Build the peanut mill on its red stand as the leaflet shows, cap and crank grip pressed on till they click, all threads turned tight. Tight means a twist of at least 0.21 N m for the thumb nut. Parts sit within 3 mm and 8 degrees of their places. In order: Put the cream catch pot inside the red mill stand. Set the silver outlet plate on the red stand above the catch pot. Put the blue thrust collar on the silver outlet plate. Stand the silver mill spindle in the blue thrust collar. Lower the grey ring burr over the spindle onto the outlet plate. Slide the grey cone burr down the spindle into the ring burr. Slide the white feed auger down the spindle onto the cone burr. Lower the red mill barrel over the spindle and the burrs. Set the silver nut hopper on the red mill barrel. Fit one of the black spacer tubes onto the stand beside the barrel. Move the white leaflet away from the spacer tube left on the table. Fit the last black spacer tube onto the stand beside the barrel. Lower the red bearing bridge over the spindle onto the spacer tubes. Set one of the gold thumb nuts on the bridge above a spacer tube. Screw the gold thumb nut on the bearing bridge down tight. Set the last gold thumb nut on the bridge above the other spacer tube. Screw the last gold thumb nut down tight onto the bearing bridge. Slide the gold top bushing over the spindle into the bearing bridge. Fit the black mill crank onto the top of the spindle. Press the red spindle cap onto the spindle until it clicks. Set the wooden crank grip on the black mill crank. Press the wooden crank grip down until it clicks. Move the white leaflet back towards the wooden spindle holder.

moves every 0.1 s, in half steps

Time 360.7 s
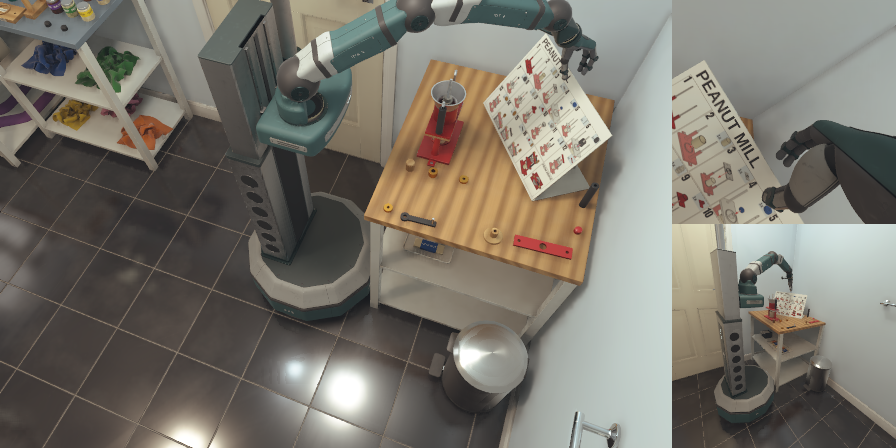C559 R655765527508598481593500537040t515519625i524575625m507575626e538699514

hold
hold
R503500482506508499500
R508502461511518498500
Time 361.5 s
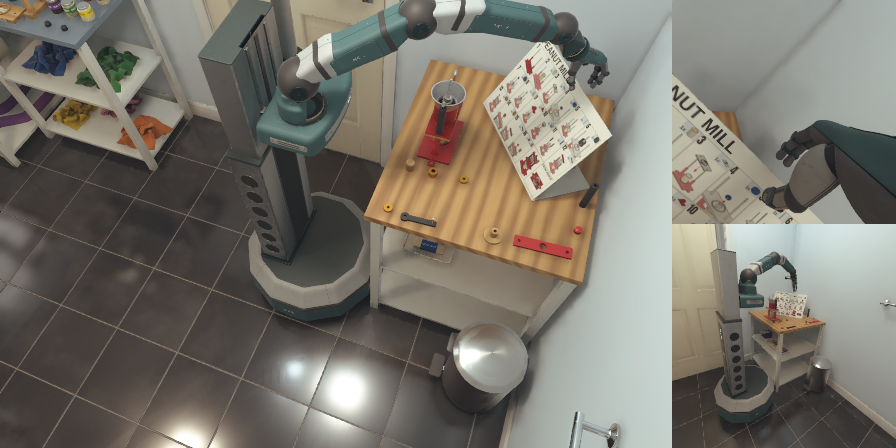C559 R658766514507599491599494514040t515519625i524575625m507575626e539700508

R516504426519534494500
R515504427519532494500
R516504426519532494500
R514506424519532494500
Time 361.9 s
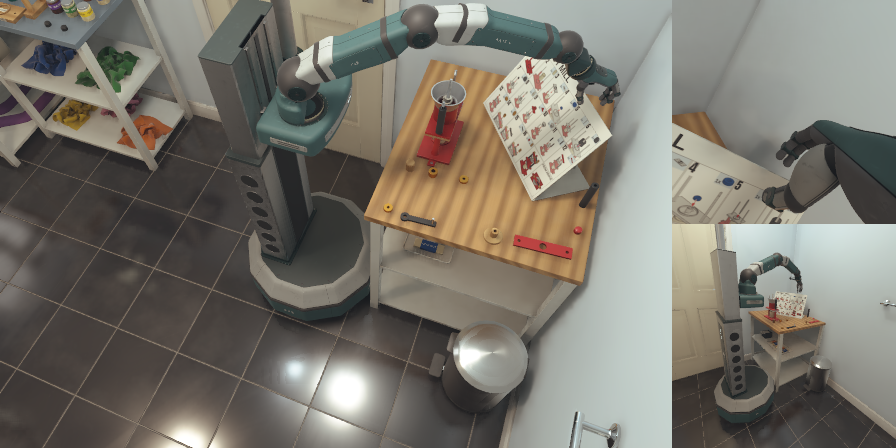C559 R661767500511599503599490490040t515519625i524575625m507575626e540702502

R514506424519532494500
R516504426519532491500
R514504424519532491500
R514508424519530491500
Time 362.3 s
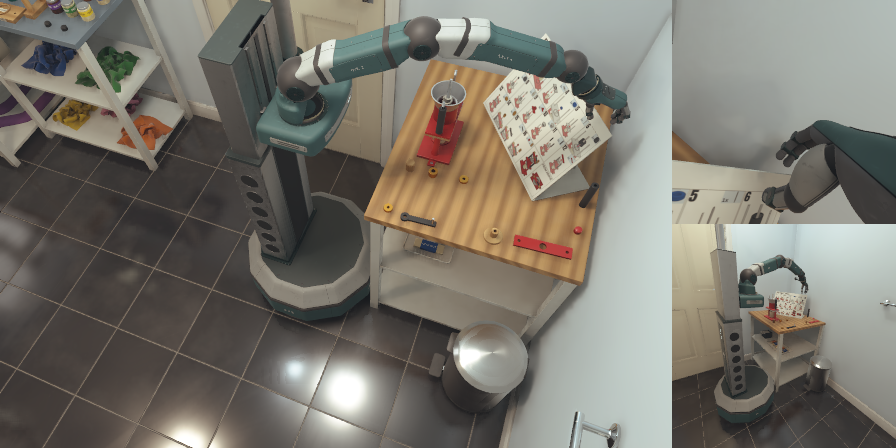C559 R665768485518597514593488466040t515519625i524575625m507575626e541705496

R516512423519530491500
R516520423520530489500
R515540427520530489500
R511564432519528491500
